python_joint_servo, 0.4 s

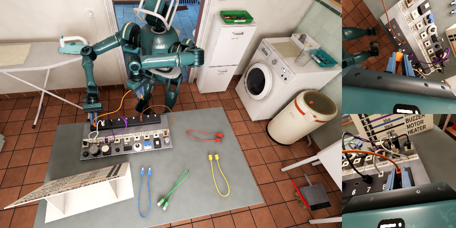R joints 72 43 -89 83 -129 16 30, 664 -141 67, 75 50 -44, 55 -83 -1, 13. L joints 125 22 -110 84 -61 92 133, 479 104 265, 3 7 -100, 98 -22 1, 17. Torso joints 385. Base. Camera 987 460 968, -54 -18 -82, -39 92 6
right.servo_j([1.260, 0.744, -1.556, 1.450, -2.251, 0.271, 0.532])
right.gripper.move(0.013)
left.servo_j([2.190, 0.386, -1.919, 1.467, -1.057, 1.600, 2.325])
left.gripper.move(0.017)
torso.move(0.385)
base.move(0.000, 0.000, 0.000)

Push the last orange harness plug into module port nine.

right.servo_j([1.274, 0.726, -1.601, 1.422, -2.203, 0.267, 0.507])
right.gripper.move(0.000)
left.servo_j([2.186, 0.381, -1.919, 1.455, -1.056, 1.603, 2.318])
left.gripper.move(0.000)
